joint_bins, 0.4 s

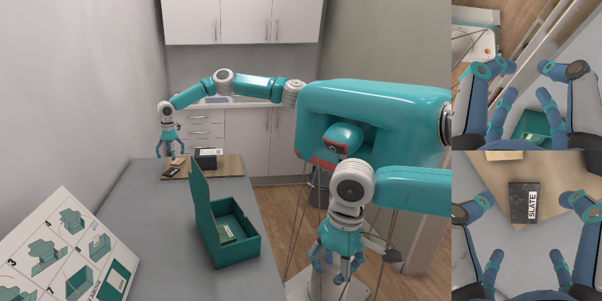R joints 80 79 -106 59 119 -66 -92, 477 -616 912, 1 1 -100, 17 98 1, 91, tips 0 -52 123, 52 0 123, 0 52 123, -52 0 123. L joints 78 56 -76 106 -92 83 116, 448 214 937, 0 1 -100, 63 77 1, 36, tips 0 25 123, 24 0 123, 0 -25 123, -25 0 123. Torso joints 458. Base. Camera 838 394 1374, -51 -76 -40, -83 56 -1

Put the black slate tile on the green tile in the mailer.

115 118 131 115 132 134 125 185 128 128 128 128 128 128 128 128 128 128 128 128 128 127 128 127 128 128 128 73 128 128 128 128 128 128 128 128 128 128 128 128 128 128 128 128
